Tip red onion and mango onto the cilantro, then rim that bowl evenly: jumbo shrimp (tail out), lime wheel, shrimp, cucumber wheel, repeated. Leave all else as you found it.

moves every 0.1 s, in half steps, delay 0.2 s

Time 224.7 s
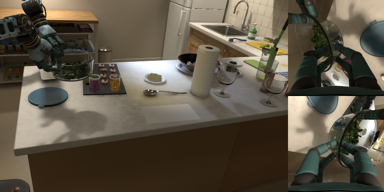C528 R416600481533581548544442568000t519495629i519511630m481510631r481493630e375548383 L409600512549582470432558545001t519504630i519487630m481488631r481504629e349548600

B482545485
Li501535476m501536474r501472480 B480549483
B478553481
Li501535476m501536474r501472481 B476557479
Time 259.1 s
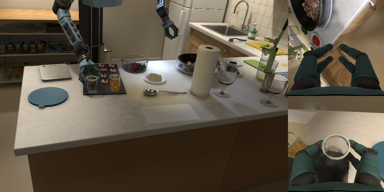C528 R443647548540551424411500454056t519465631i519536631m481536631r481465631e382570635 L569624731552581473430558540015t519516631i519485631m481484631r481515631e533553818

Rt500497500r500496500
hold
hold
R496494509
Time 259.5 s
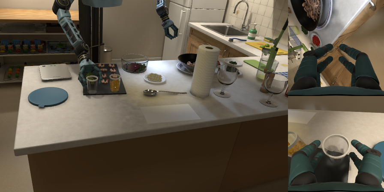C528 R443647548540550424411501454074t519455631i519545631m481545631r481455631e382570635 L569624732552581473430558540015t519516631i519485631m481484631r481515631e533553818

R488486523
R479474539
R471462555
R472444553
R479424539
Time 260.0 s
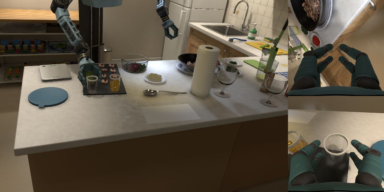C528 R441644552540550424411500454074t519455631i519545631m481545631r481455631e376565635 L569624731552581473430558540015t519516631i519485631m481484631r481515631e533553818

R490418520
R496428507
R500450504
R499472502
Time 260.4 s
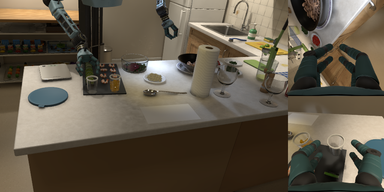C528 R438633558540550423411500454074t519455631i519545631m481545631r481455631e367556636 L568624732552581473430558540015t519516631i519485631m481484631r481515631e533553818

hold
hold
hold
hold
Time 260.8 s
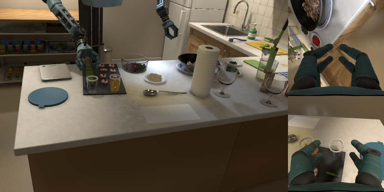C528 R438628558540550424411500454074t519455631i519545631m481545631r481455631e366554636 L569624731552581473430558540015t519516631i519485631m481484631r481515631e533553818

R501498503499500497500
R514494503502502492500
R536484504506508479500
R564472505513516460500
R594458509523524440500
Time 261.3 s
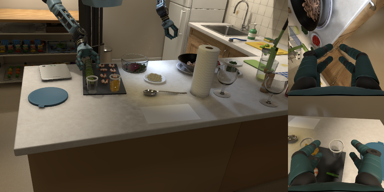C528 R439628558541550424411503454074t519455631i519545631m481545631r481455631e367554636 L569624731552581473430558540015t519516631i519485631m481484631r481515631e533553818

R619446512533532420500
R638432519543538401500e546542492
R649420525555546384500e554552495
R650408530569552369500e558560500
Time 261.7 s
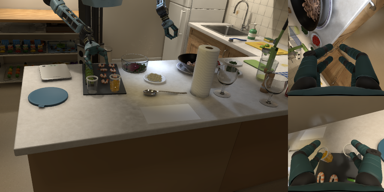C528 R455621559547545424413540470074t519455631i519545631m481545631r481455631e373558634 L569624731552581474430558540015t519516631i519485631m481484631r481515631e533553818

R642398533585558357500e565562503
R629394533598562343500e568568511
R608396529610566336500e569572519
R583404521625570330500e569576528
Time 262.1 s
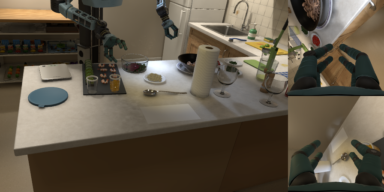C528 R480605564555537425465592520074t519455631i519545631m481545631r481455631e383568635 L569624731552581473430558540015t519516631i519485631m481484631r481515631e533553818

R552416512637574327500e566578537
R521436502646578327500
R493460492651580330500
R468488484656584334500
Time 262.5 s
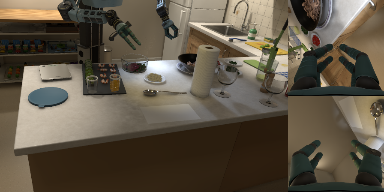C528 R495590567560535428562538569074t519455631i519545631m481545631r481455631e394581640 L569624732552581473430558540015t519516631i519485631m481484631r481515631e533553818

R445516480657584341500
R427542481654586351500e545564571
R416566485649584362500e538556572
R410582493643582374500e533550572
